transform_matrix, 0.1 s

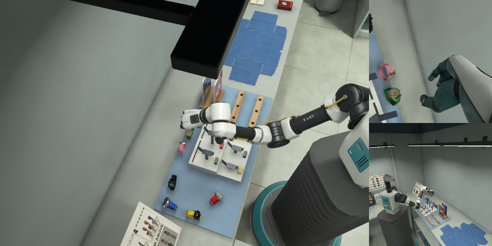R 563 -375 251, -1 -46 -89, 100 -6 2, 20, tips 15 22 124, 15 71 125, 6 43 74, -10 40 66, -22 39 60. Base. Camera 667 262 1397, -6 -49 -87, -97 24 -7
matrix: 0.060 0.998 -0.010 0.563 0.888 -0.057 -0.457 -0.375 -0.457 0.019 -0.889 0.251; gripper: 0.020; thumb: 0.015 0.022 0.124; index: 0.015 0.071 0.125; middle: 0.006 0.043 0.074; ring: -0.010 0.040 0.066; little: -0.022 0.039 0.060
base: 0.000 0.000 0.000

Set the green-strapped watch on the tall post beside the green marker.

matrix: 0.119 0.992 -0.045 0.563 0.881 -0.127 -0.457 -0.382 -0.459 0.015 -0.888 0.236; gripper: 0.033; thumb: 0.015 0.012 0.124; index: 0.015 0.081 0.125; middle: 0.007 0.043 0.074; little: -0.021 0.038 0.059
